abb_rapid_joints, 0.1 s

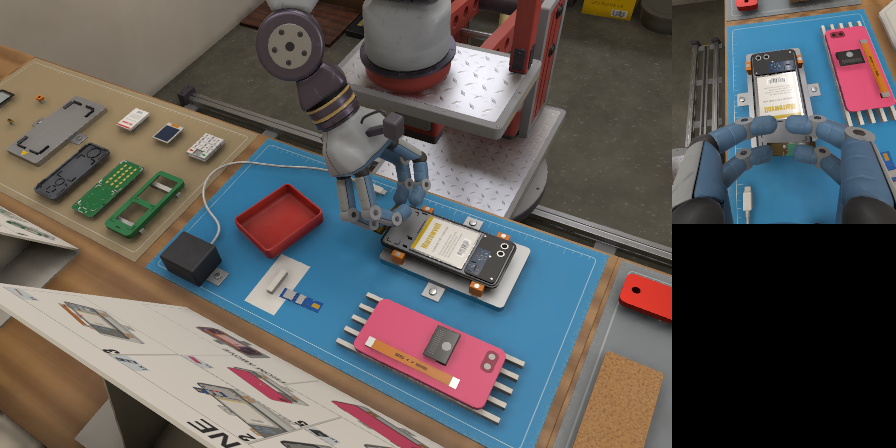R joints -8 17 134 63 39 -39, 706 196 855, 6 57 -82, 99 -11 -1, 7, tips 18 -14 129, 18 9 128, -18 18 130, -18 -21 131. Torso joints 294. Camera 1123 428 1404, -50 -42 -76, -52 84 -12
MoveAbsJ [-8.0,17.0,133.6,63.0,38.7,-39.2], vmax, fine, tool0;
g_MoveTo 7.0;
Set_thumb [18.2,-13.8,129.3];
Set_index [18.4,9.2,128.3];
Set_middle [-18.4,17.7,130.5];
Set_ring [-18.4,-20.6,130.7];
Set_torso [294.3];

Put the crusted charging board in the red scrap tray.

MoveAbsJ [-4.1,16.0,135.4,67.6,35.7,-38.5], vmax, fine, tool0;
g_MoveTo 0.0;
Set_thumb [18.2,-5.0,124.2];
Set_index [18.4,-3.2,121.2];
Set_middle [-18.4,0.7,121.0];
Set_ring [-18.4,-3.6,121.2];
